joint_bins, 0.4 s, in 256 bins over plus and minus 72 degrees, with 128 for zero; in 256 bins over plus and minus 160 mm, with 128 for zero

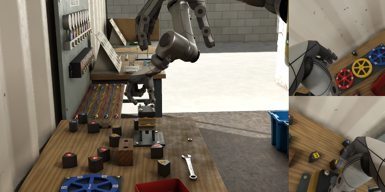R joints 89 60 -122 130 28 -68 129, 569 -208 988, 0 -1 -100, 96 -26 0, 10, tips 17 32 122, 18 70 124, 7 47 80, -11 43 71. L joints 85 102 -67 122 -92 67 -136, 500 344 1265, 0 0 -100, -100 0 0, 104, tips 9 10 133, 25 -112 135, 6 -113 135, -11 -113 131. Torso joints 833. Base. Camera 570 1071 1349, -1 -97 -25, -100 2 -2

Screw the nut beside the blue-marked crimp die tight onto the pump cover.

126 159 117 110 98 214 59 26 128 128 128 128 128 128 128 128 128 128 128 128 128 128 128 127 128 127 127 255 128 128 128 128 128 128 128 128 128 128 128 128 128 128 128 128
